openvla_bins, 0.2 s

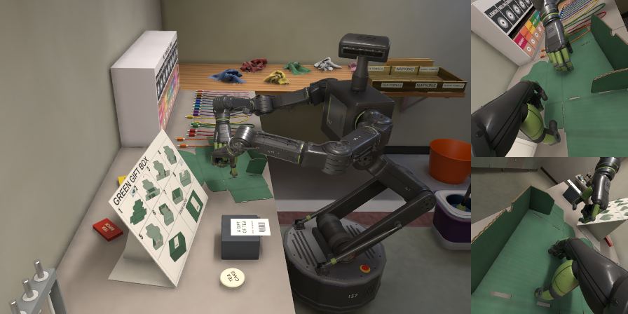R -37 -5 1630, -2 88 48, 9 48 -87, 81, tips 15 -2 124, 21 93 125, 4 95 124, -12 94 122, -28 95 107. L -34 54 1424, -6 85 53, 59 45 -67, 29, tips 16 -16 108, 16 -77 108, 6 -44 74, -10 -40 66, -22 -39 59. Base. Camera 804, 2 -87 -49

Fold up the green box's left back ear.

128 128 128 128 128 128 207 128 128 128 128 128 128 128 128 128 128 128 128 128 128 128 112 150 129 129 151 142 80 128 128 128 128 128 128 128 128 128 128 128 128 128 128 128 128 128 128
